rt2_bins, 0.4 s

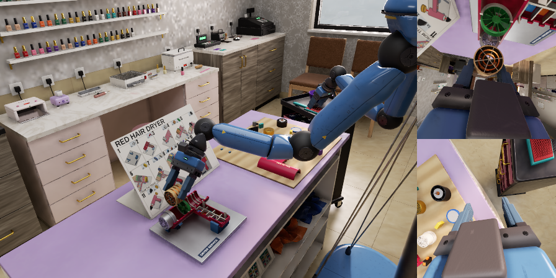R 501 -386 120, 46 -19 -87, -37 -93 0, 68. L 549 640 144, 1 72 -70, -100 0 -2, 54. Base. Camera -42 1165 730, 57 -68 -46, -78 -63 -4

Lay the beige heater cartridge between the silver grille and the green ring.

0 128 128 128 128 128 128 71 128 129 120 127 130 128 136 128 128 128
